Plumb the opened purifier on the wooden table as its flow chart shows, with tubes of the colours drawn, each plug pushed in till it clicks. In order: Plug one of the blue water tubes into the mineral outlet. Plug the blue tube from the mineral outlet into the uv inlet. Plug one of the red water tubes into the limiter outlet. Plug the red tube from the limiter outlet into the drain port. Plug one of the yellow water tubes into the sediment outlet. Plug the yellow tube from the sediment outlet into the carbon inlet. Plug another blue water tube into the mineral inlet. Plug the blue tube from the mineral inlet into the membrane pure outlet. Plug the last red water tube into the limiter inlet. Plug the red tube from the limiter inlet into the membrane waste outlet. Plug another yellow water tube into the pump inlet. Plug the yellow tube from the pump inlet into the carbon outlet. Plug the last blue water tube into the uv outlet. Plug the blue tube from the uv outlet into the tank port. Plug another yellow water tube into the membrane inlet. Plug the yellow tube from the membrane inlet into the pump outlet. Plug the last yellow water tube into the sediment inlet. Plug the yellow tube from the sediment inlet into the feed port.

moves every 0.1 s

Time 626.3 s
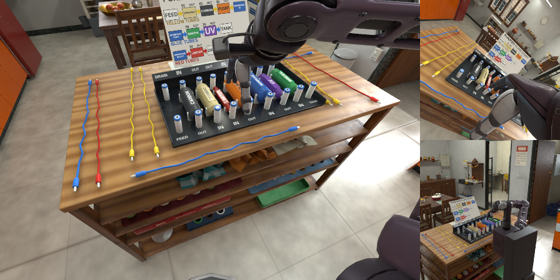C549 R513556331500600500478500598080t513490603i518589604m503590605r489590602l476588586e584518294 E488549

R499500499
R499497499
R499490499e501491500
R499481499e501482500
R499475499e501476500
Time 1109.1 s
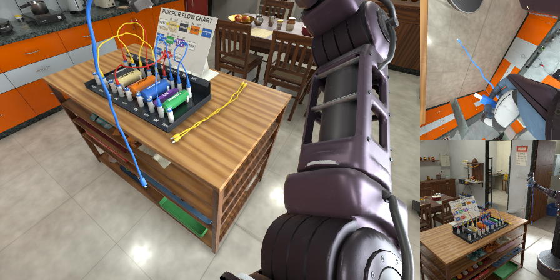C546 R467514351425534557466555423003t515527590i515548592m506538553r491536547l482535543e552526328 E459546

Rt502520489 B541547416
B541546418
B539545421
B537543424
B535540429
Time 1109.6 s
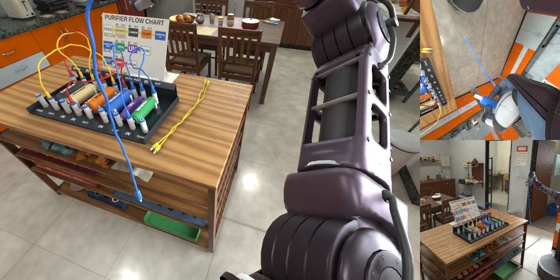C546 R467514351425534557466555423003t513527590i515548592m506538553r491536547l482535543e553526328 E459546

B533538432
B530536437
B527533443
B525530448
B522526455
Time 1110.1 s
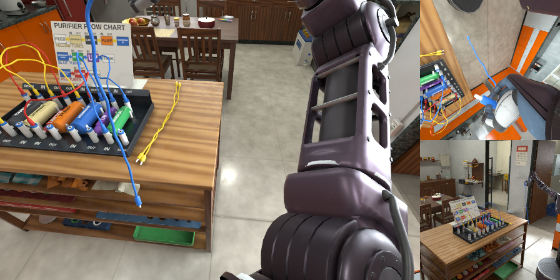C546 R467514351425534557466555423003t513527590i515548592m506538553r491536547l482535543e553526328 E459546

B519523461
B515519467
B512515473
B509511481
B506507489
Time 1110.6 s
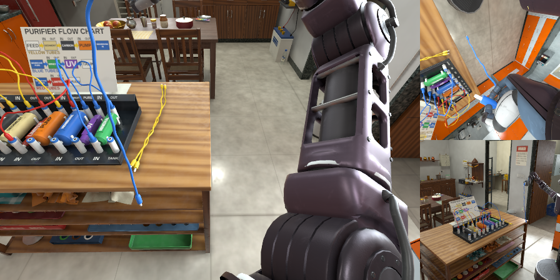C546 R467514351425534557466554423003t513527590i515548592m506538553r491536547l482535543e553526327 E459546

B502503495
B502504497
B505508496
B509515493
B513522491
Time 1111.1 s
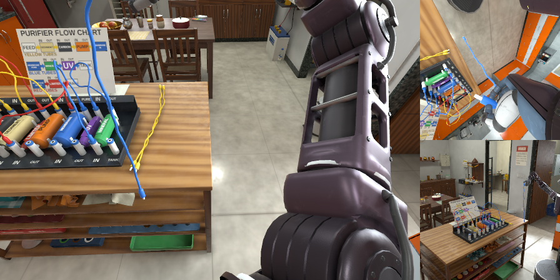C546 R466514350425534557466554423003t513527590i515548592m506538553r491536547l482535543e552526327 E459546

B517529488
B520534485
B524539481
B527543479
B530549477
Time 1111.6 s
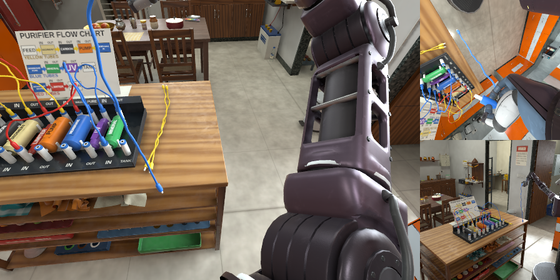C546 R466513350425534557466554423003t513527590i515548592m506538553r491536547l482535543e553526328 E459546

B532553476
B534556474
B536559473
Rt505520490 B538560472
B539562472
